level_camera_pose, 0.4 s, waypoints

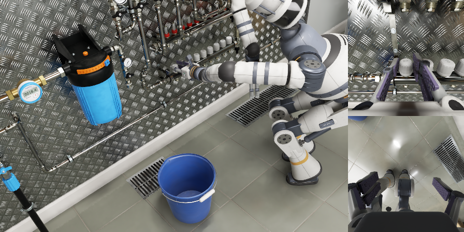R 286 1011 1371, 6 100 0, 11 0 99, 120. L -94 905 1498, -62 17 77, 78 0 63, 34. Camera 1498, -7 64 77, 99 12 0
R571753593506600500511500599120 L477726624438517577578500563034

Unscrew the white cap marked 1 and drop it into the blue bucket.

L474726628438517577578500563033
